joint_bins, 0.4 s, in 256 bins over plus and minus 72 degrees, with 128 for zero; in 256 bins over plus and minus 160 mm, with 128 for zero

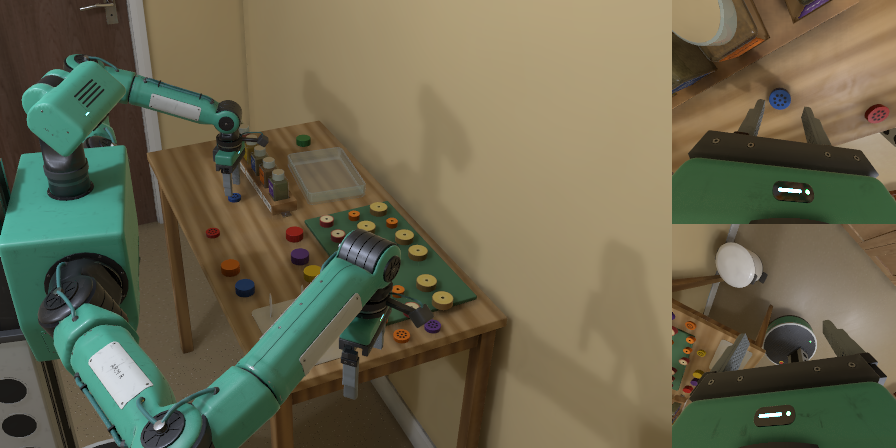R joints 115 69 -95 108 -75 105 -106, 502 -401 285, 0 0 -100, -56 -83 0, 110. L joints 50 101 -67 111 91 -72 -13, 378 595 47, -1 0 -100, -42 -91 1, 55. Torso joints 566. Base. Camera 263 -1279 1154, 18 81 -55, 98 -21 1

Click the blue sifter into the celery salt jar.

128 128 128 128 128 128 128 255 126 126 127 126 127 131 144 128 128 128 128 128
